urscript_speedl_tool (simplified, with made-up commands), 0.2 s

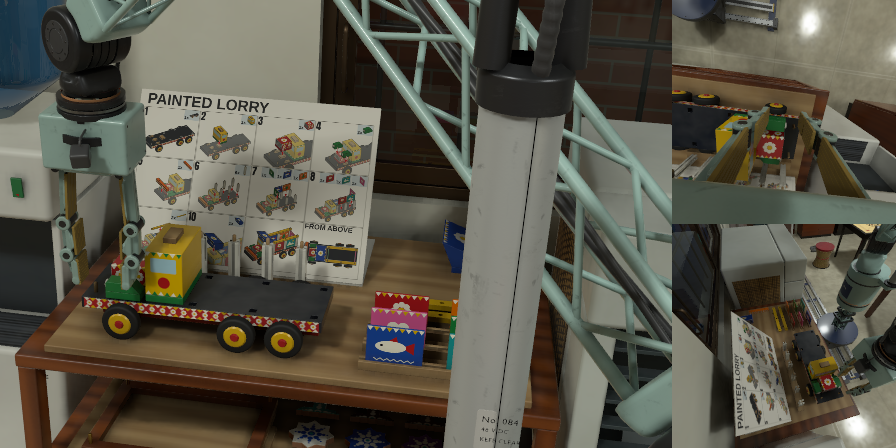R -305 627 1263, 0 100 5, -99 -1 15, 59. Camera 756, 2 40 92, 100 -4 0

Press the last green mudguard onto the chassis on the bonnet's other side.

speedl(in_tool([-0.043, 0.059, 0.001, 0.01, 0.13, 0.00]), a=5)
rq_move(170)
